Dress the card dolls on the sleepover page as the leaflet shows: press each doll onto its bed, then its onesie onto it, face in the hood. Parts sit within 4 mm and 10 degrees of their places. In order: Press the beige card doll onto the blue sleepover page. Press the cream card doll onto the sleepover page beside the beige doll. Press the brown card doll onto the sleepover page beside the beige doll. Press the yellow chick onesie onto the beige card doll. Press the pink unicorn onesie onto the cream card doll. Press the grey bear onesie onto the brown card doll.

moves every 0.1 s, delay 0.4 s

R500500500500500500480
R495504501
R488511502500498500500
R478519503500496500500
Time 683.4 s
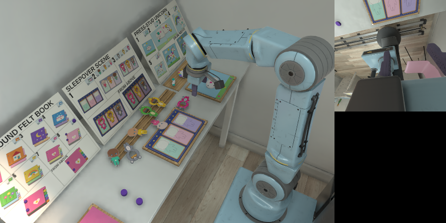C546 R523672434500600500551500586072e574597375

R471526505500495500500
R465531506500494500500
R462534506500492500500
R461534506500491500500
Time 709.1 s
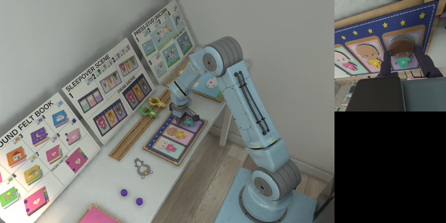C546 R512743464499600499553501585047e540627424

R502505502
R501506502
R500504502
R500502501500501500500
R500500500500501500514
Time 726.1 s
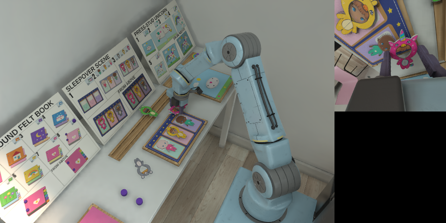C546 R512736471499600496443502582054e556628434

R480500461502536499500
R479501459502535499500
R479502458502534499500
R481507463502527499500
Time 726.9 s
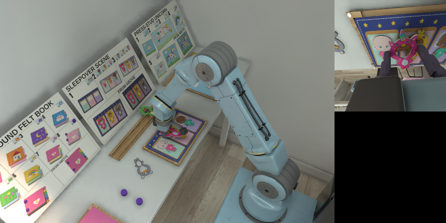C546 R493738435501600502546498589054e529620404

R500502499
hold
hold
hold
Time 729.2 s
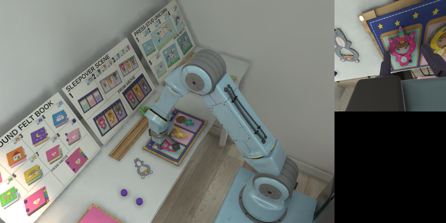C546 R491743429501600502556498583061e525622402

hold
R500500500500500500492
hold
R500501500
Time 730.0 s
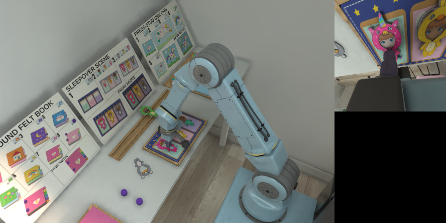C546 R500743431500600500556500583000e530620406

R500505500
R500506500
hold
hold
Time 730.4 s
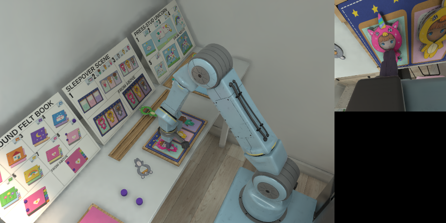C546 R499744431500600500556500583000e529621406

hold
R499495499
R496485497
R486477487500503500500
R475478476500507500540
R466487467500511499540
R461495463500514499540
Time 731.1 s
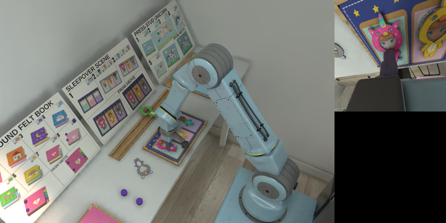C546 R499743431500600500556500583000e529621406

R460501463500516500540
R462503463500516500540
R467509467500513500530
R473514474500510500500
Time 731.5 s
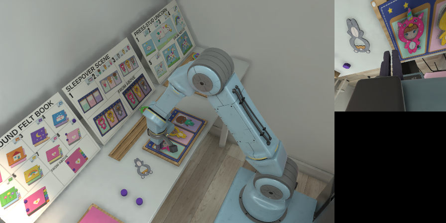C546 R485735418500600500568500573017e525618392

R483516483499506500500
R492513493
R498508498
hold
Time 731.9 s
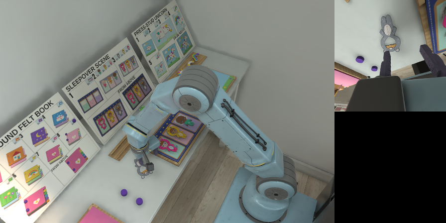C546 R471738405500600500580500559060e517622383

hold
hold
hold
R499507499501500501500
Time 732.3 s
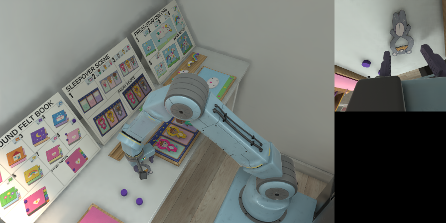C546 R468742402500600499582500557060e512626381

R499514498501500502500
R500516498
R501512499
hold
R500502500
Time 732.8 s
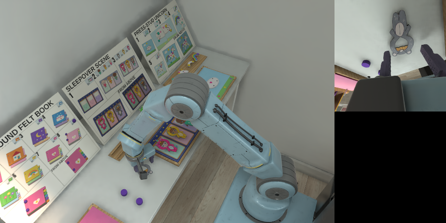C546 R468743402500600500582501557060e511627381

hold
R500501500501500500490
R500500500
R500500500500500500500
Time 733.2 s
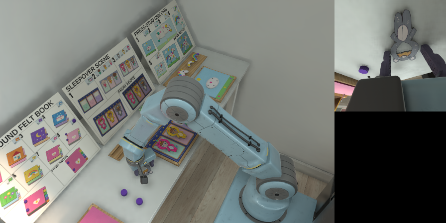C546 R468748401499600500582501557060e509629382

hold
hold
R500500500500500500495
hold
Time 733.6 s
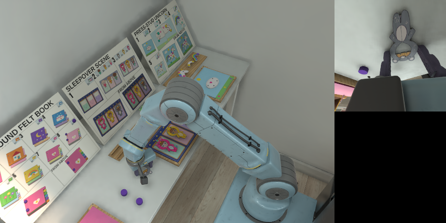C546 R468749401499600501582501557054e509629381

hold
R500490500
R501479501
R505474507500502500500
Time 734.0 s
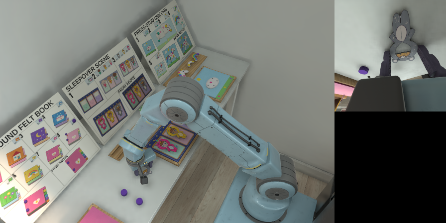C546 R468749401499600500582501557054e509629381

R510476515500506500500
R515483523499513500500
R519490529499521500500
R521497533500528500500
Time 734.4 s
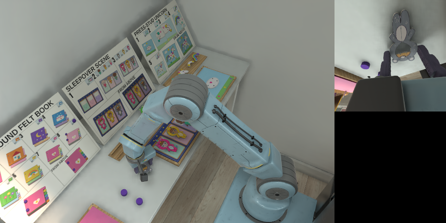C546 R469741403499600501583501556054e513625381

R523499534500532499500
R523500534500535499500
R521500531500535500500
R519500529500535500500
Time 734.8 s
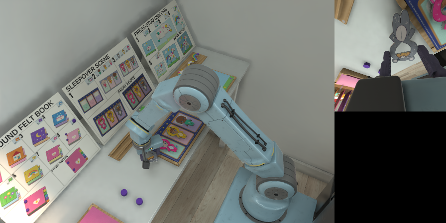C546 R477736414498600500596501529054e518621384

R519500529500535500500
R518500527500534500500
R518500526500534500500
R517500526500534500500
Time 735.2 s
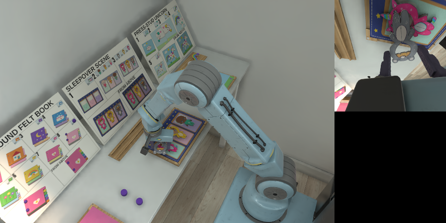C546 R485736426499600500599501483054e519621387

R517500527500534500500
R518500527499534500500
R518500526500534499500
R518500528500535499500
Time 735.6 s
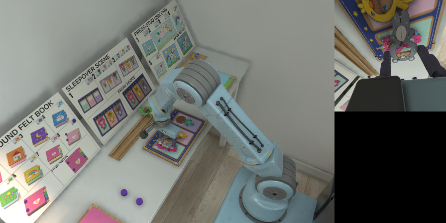C546 R494736440499600500573501431054e518623392

R518500528500535500500
R520500530500535500500
R521501531500534500500
R522502533501533500500
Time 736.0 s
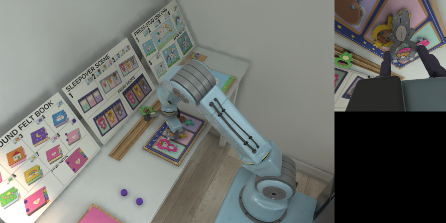C546 R502736451500600499528499404054e515627396

R522504534501532500500
R520509531500527500500
R516513524500520500500
R511512515500511500500
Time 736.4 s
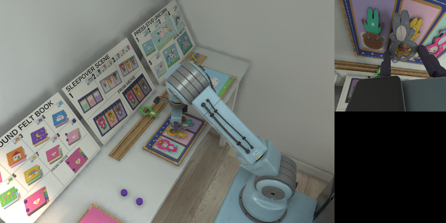C546 R510737463500600499483499401054e514631400

R505509507500504500500
R502504503
hold
R500500500
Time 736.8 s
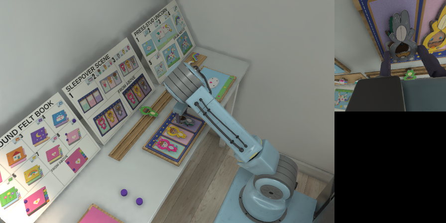C546 R519741475499600499448499415054e512640411

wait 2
R499503499
R498506499
R498507500
R499505501
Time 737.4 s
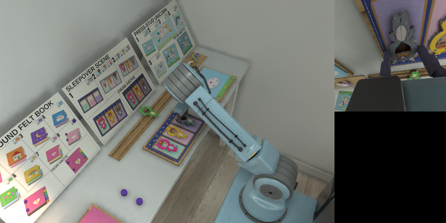C546 R519742476499600499447499415054e512641412

hold
R500500500500500500515
R500500499500500500507
hold
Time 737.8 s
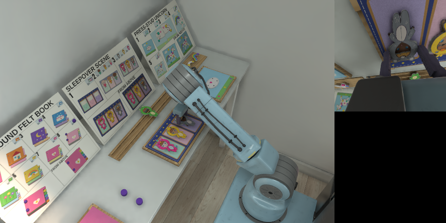C546 R519745476500600499447499415054e511643413

R500500500
hold
hold
R500496501
